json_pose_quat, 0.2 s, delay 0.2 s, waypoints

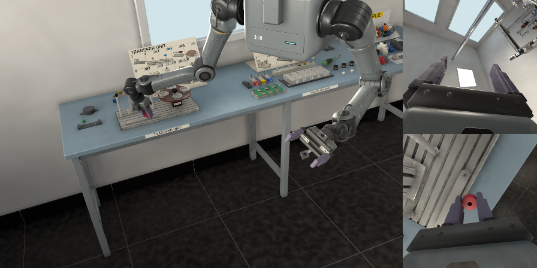R 174 -697 889, -35 -6 -94, -15 99 0, 30. L 423 290 1199, 96 -6 28, 18 90 -40, 94. Base. Camera 1270 688 1871, -61 -57 -55, -64 77 -9
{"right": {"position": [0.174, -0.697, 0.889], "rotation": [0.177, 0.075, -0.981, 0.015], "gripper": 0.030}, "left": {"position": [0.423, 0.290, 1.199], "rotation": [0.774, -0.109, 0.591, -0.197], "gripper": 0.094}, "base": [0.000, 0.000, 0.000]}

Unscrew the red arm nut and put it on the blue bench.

{"right": {"position": [0.182, -0.691, 0.885], "rotation": [0.129, -0.069, -0.989, 0.019], "gripper": 0.000}, "left": {"position": [0.423, 0.290, 1.198]}}
